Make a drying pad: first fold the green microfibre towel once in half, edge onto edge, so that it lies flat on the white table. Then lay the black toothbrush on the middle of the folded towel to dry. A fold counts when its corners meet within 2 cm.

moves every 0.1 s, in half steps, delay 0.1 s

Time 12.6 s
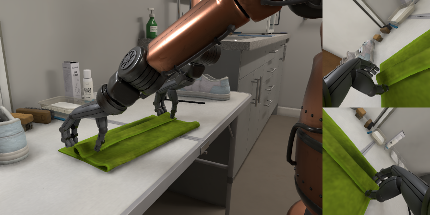C516 R505565449500600500420500560031t513517605i518562605m503561605r489561602e538445454 L460564391483598505595518474042t513488604i518433605m503433606r489432602e552484354

hold
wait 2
R500496500 L500498500
R500492500 L500494500
R501484497 L502486499
R503474494 L502476499
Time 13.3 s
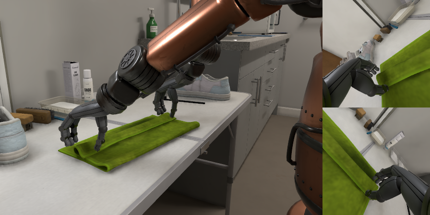C516 R505563449500600500420500561031t513518605i518562605m503561605r489562602e539444454 L460563391483598505595518474043t513488604i518433605m503433606r489432602e552483354

R507474480 L502462499
R511478462 L503448496
R516488446 L505442484499500498500
R517496439 L507440467497500495500
R517504439e486512471 L511448449498500492500
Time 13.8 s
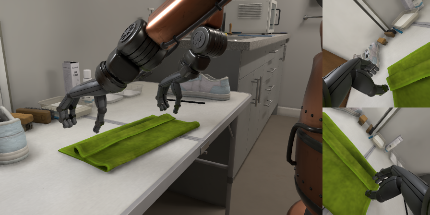C516 R508559438500600500420500560031t513518605i518562605m503561605r489562602e538440447 L461550387484599504595516474043t513488604i518433605m503433606r489432602e552469349

R516510446 L514458438498500492500
R512524464 L514466433498500492500
R508538482 L515470431497500490500
R503534496 L515472431497500490500
R497522504 L515472431498500492500
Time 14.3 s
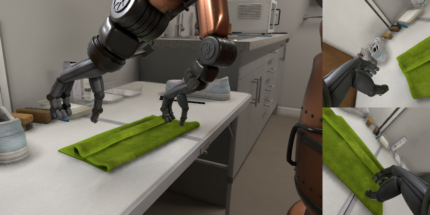C516 R511565430500600500420500560031t513518605i518562605m503561605r489562602e534448443 L465540369492600502596508474043t513488604i518433605m503433606r489432602e554461332

R486510512 L513472432500500491500
R473504522 L513474436498500492500e514486451
R464500526 L511478444498500492500e513490461
R462498530 L511482453498502492500e512492468
R463492529 L506488469e507498480
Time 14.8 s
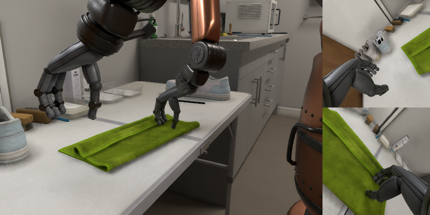C516 R504567435500600500420500560031t513517605i518562605m503561605r489562602e534449445 L468534353499600500596501473043t513488604i518433605m503433606r489432602e558458319

R465486528 Le504500491
R463486529
R460488531
R462488530
R463482529
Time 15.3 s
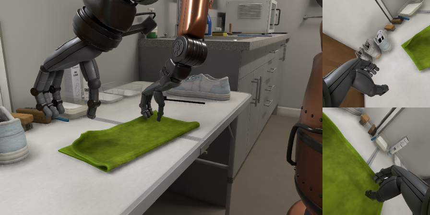C516 R493564443500600500420500560031t513517605i518562605m503561605r489562602e536446448 L468534352500600500596500473043t513488604i518433605m503433606r489432602e558458318

R468470524
R476460518
R487470509
hold
hold
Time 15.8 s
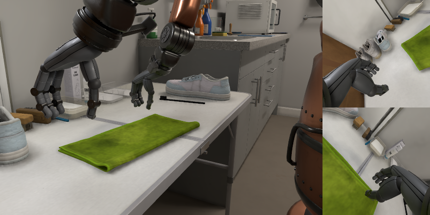C516 R488558447500600500420500560031t513517605i518562605m503561605r489562602e538441448 L468534352500600500596500473043t513488604i518433605m503433606r489432602e558458318

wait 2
Rt499495501i499506501m500494496r500497499
Rt500486501i498516501m500484485r501486491
Rt500477500i496523499m501477469r502474475
Rt500477498i496520498m502483464r502475462
Ri497513497m501492476r502486466
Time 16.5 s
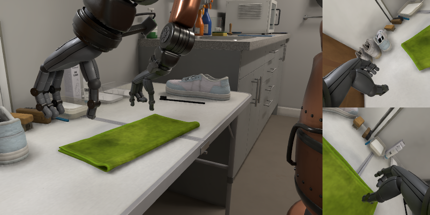C516 R488558447500600500420500560051t513497605i514583605m505538577r491537579e538441448 L468534352500600500596500473043t513488604i518433605m503433606r489432602e558458318

Rm501499488
Rm500499495r500501491
Rm500500496r500500496
R504498507500504500500t501507500i500493500r500501497
R514494526500514500500t501511497i500484493m500500499
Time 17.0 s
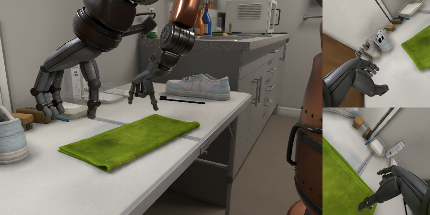C516 R488558448500600500421500561058t512491604i513587604m505537563r492533556e538441448 L468534352500600500596500473043t513488604i518433605m503433606r489432602e558458318

R525492546500526500500t500513493i500483489
R529490557500532500500t500513487i500488488
R532490562500536500500t500511489i501491493e513490525
R535490565500536500500t500511493i501490497
R534492563500536500500t501509497
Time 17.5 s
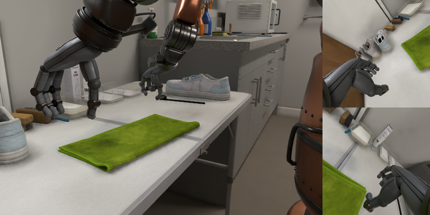C516 R496555463500600500442500581027t513511591i514565592m505537563r492534556e541438453 L468534352500600500596500473043t513488604i518433605m503433606r489432602e558458318

R534494563500538500500t500506499
R533496564500538500500i500498500
R533498564500536500500t500501500
R533500564500536500500t500501500
R534500563499538498500t500499500i500499500
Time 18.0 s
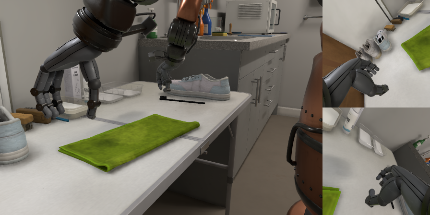C516 R505554480500600500473500596018t514517591i514560591m505537563r492534556e544438458 L468534352500600500596500473043t513488604i518433605m503433606r489432602e558458318

R534502563499536498500t500502499i500496499m500500499r500500499
R533504564500536500500t500501500i500499500m501500500r500499500
R533506564500536500500i500501500m501500500
R534508563500536500500m500500501
R533510561500536500500m499500500
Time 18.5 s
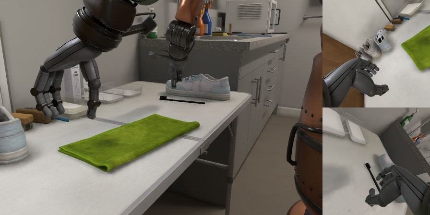C516 R514556497500600500507500600017t513519590i514559591m506537562r492533556e546440465 L468534352500600500596500473043t513488604i518433605m503433606r489432602e558458318

R532510558500534500500r500501500
R529510553500530500500
R525510546500526500500
R519508535500520500500
R511504519500512500500
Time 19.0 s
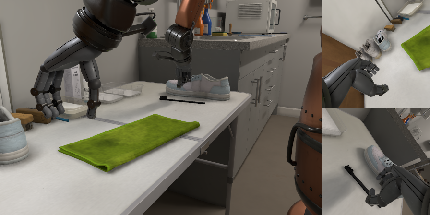C516 R521559510500600500533500594017t513519591i514560591m505537562r492534556e547445471 L468534352500600500596500473043t513488604i518433605m503433606r489432602e558458318

hold
hold
R501524493
R502548487500498500500
R502556487
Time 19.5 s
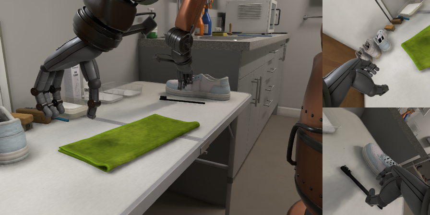C516 R522564509500600500534500594017t513519591i514560591m505537562r492534556e545449471 L468534352500600500596500473043t513488604i518433605m503433606r489432602e558458318

R502550492
R503540496
R502528499
R501514502
R500506500t501501500
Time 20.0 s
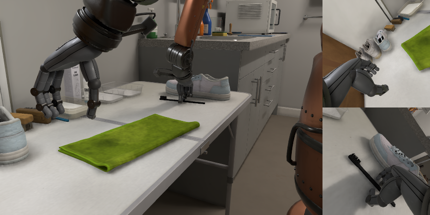C516 R522573508500600500534500594016t513519590i514559591m505537562r492534556e543456471 L468534352500600500596500473043t513488604i518433605m503433606r489432602e558458318

hold
Ri500501502
Rt501505501i500496502
R500504500
R499502498i500496501
Ri500496501
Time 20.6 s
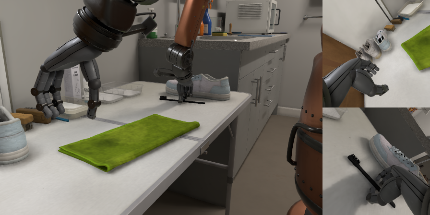C516 R522572509500600500534500594010t514523591i514556591m505537562r492534556e543456471 L468534352500600500596500473043t513488604i518433605m503433606r489432602e558458318

Rt500502500i500495501
hold
Rt500502500i500495500
Rt500503500i500495500
hold
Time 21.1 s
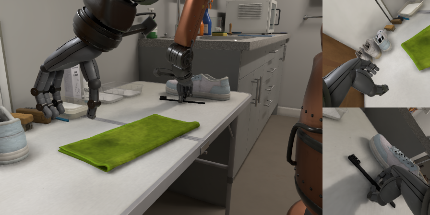C516 R522573509500600500534500594004t514526591i515549591m505536562r492534556e543456471 L468534352500600500596500473043t513488604i518433605m503433606r489432602e558458318

Rt500503500i500496501
Rt500499500i500499500
Rt501502498i501497498m500500498r500500498
Rm500500497
Rt501504499i501496499r500500497
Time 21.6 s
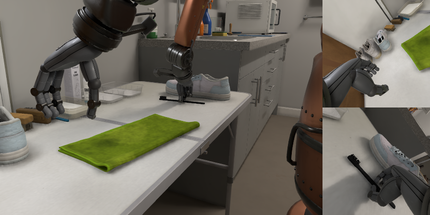C516 R522573509500600500534500594002t515527590i516548591m505537560r492534554e543456471 L468534352500600500596500473043t513488604i518433605m503433606r489432602e558458318

Rt500504499m500500497
Rr500500498
hold
Rm500500497r500500498
R501496497
R501488497
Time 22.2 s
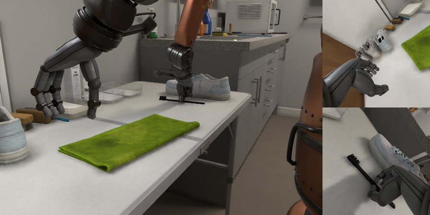C516 R522573508500600500534500594002t515527590i516547591m505537556r492534551e543456471 L468534352500600500596500473043t513488604i518433605m503433606r489432602e558458318

R500480500t500504499i500496498m500501498r500500498
R500474500
R500470500
R502470499
R503478501t501505498r500501499
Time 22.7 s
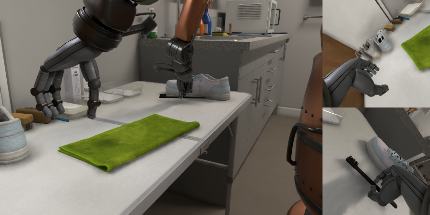C516 R522567508500600500534500594002t514527590i515547592m505538554r492534549e545450470 L468534352500600500596500473043t513488604i518433605m503433606r489432602e558458318

hold
hold
hold
R492488481500492500500
R482476459500484500500
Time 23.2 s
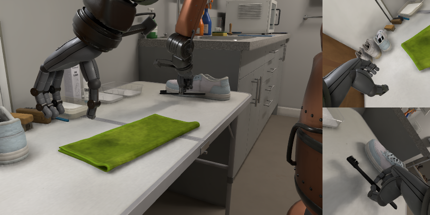C516 R522565508500600500534500594002t515527590i515547592m505538554r492535548e545448470 L468534352500600500596500473043t513488604i518433605m503433606r489432602e558458318

R474468439500476500500
R471468425500470500500
R468474420500466500500
R468484420500466500500
R468492420500466500500
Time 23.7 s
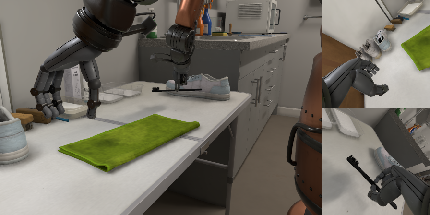C516 R514558490500600500508500600002t515527590i515547592m505538554r492535548e543440460 L468534352500600500596500473043t513488604i518433605m503433606r489432602e558458318

R468498420500464500500
R468500420500464500500e487500473
R468500420500466500500
R467500418500466500500
R468502417501464502500
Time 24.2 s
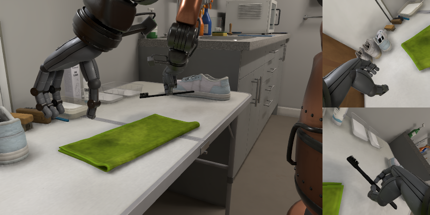C516 R505557469500600500476500597002t515527590i515547592m505538554r492535548e540440452 L468534352500600500596500473043t513488604i518433605m503433606r489432602e558457318

R467500418501464502500
R468500420500464500500
R468500420500464500500
R468500420498464501500
R467500418498464501500
